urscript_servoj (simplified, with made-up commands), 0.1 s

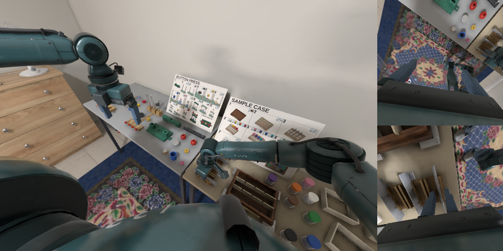R joints 74 6 -112 82 -103 66 12, 401 25 821, 0 0 -100, -94 34 0, 22. L joints -26 114 32 117 111 -83 38, 373 338 1128, 0 0 -100, 0 -100 0, 110. Torso joints 472. Base. Head 16 43. Camera 109 23 1406, 71 20 -68, 28 -96 0
right: servoj([1.3000, 0.0982, -1.9493, 1.4331, -1.8003, 1.1457, 0.2076])
right: rq_move(204)
left: servoj([-0.4512, 1.9978, 0.5544, 2.0447, 1.9407, -1.4540, 0.6621])
left: rq_move(0)
set_torso([0.472])
set_base([0.000, 0.000, 0.0000])
set_head([0.2805, 0.7457])

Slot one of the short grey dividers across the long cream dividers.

right: servoj([1.2894, 0.0950, -1.9552, 1.4216, -1.8084, 1.1362, 0.2059])
set_base([0.000, 0.000, -0.0001])
